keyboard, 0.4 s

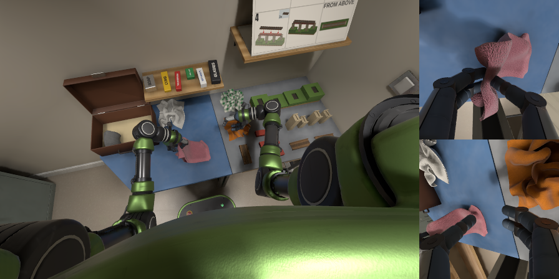R 105 811 445, -53 84 1, 84 53 -2, 39, tips 0 -29 146, 12 28 147, -12 27 147. L -150 810 322, 16 99 2, 98 -16 15, 2, tips 0 9 142, 12 -10 145, -12 -10 144. Base. Camera 939, 0 91 41, 100 0 0

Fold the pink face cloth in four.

L> a19 f22 s5 x2
